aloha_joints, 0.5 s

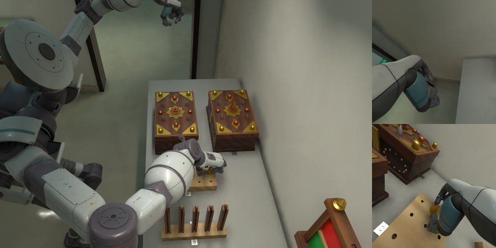R joints 143 45 -121 114 -125 52 -105, 762 -132 44, 0 0 -100, 98 18 0, 17, tips 24 32 134, 25 85 135, 9 54 93. L joints 152 83 -84 112 70 -103 60, 622 557 376, -1 0 -100, -77 -64 1, 10, tips 24 -37 133, 26 -79 135, 9 -54 93. Torso joints 290. Base. Camera 587 -807 1130, 6 66 -74, 100 -6 2
[2.648, 1.446, -1.464, 1.953, 1.226, -1.800, 1.047, 0.08, 0.024, -0.037, 0.133, 0.026, -0.079, 0.135, 0.009, -0.054, 0.093, 2.494, 0.792, -2.108, 1.994, -2.177, 0.908, -1.841, 0.14, 0.024, 0.032, 0.134, 0.025, 0.085, 0.135, 0.009, 0.054, 0.093, 0.290, 0.000, 0.000, 0.000]

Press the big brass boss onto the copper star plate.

[2.647, 1.445, -1.464, 1.952, 1.226, -1.800, 1.047, 0.09, 0.024, -0.036, 0.133, 0.026, -0.079, 0.135, 0.009, -0.054, 0.093, 2.494, 0.792, -2.108, 1.993, -2.177, 0.908, -1.841, 0.11, 0.024, 0.032, 0.134, 0.026, 0.078, 0.135, 0.009, 0.054, 0.093, 0.290, 0.000, 0.000, 0.000]
